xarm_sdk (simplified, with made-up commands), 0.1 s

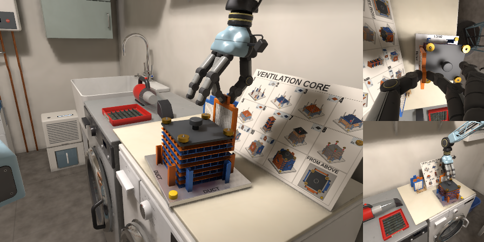R 654 -205 239, -7 4 -100, -89 46 8, 3, tips 0 -13 175, 30 95 176, 0 13 177, -30 95 176. Base. Camera 91 -519 402, 71 60 -36, 65 -76 3
arm.set_servo_cartesian([654.1, -205.2, 238.7, 175.3, 0.0, -117.4])
arm.set_gripper_position(18)
arm.move_thumb(0.0, -13.4, 174.9)
arm.move_index(30.3, 94.8, 176.5)
arm.move_middle(0.0, 13.2, 177.1)
arm.move_ring(-30.3, 95.0, 176.3)
base.move(0.0, 0.0, 0.0)

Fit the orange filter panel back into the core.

arm.set_servo_cartesian([654.2, -205.2, 233.5, 175.0, 0.2, -117.2])
arm.set_gripper_position(0)
arm.move_thumb(0.0, 6.5, 164.7)
arm.move_index(30.3, 94.8, 175.7)
arm.move_middle(0.0, -18.3, 160.0)
arm.move_ring(-30.3, 95.8, 175.8)
